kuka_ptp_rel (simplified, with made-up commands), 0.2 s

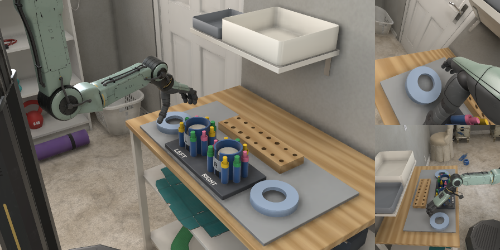R joints -33 -7 102 10 -59 -16, 426 281 92, 0 0 -100, 68 73 0, 115, tips 19 -36 134, 27 147 134, 5 148 134, -16 147 131. Torso joints 775. Base. Camera 259 -1115 857, 13 85 -51, 98 -17 -4

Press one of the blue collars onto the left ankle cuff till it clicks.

PTP_REL {A1 -5.30, A2 2.51, A3 -5.91, A4 -6.08, A5 3.58, A6 9.69}
SET_thumb({thumb_x 1.1, thumb_y -0.9, thumb_z -0.6})
SET_index({index_x 0.0, index_y -0.7, index_z 0.7})
SET_middle({middle_x 0.0, middle_y -1.0, middle_z 0.6})
